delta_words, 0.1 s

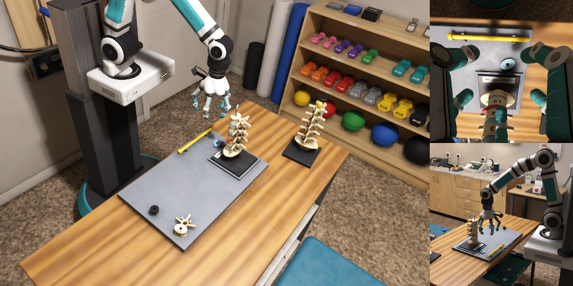R 47 722 972, -5 100 0, 100 5 -2, 90, tips 0 -56 147, 49 -16 147, 30 42 147, -29 41 147, -48 -15 147. Base. Camera 921, 6 68 73, 100 -8 0

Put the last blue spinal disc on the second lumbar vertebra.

R left 4 down 8 tipnear 1 ccw 16 tipleft 4 close 10t500509500i495502500m497496500r503496500l505501500 B500500500
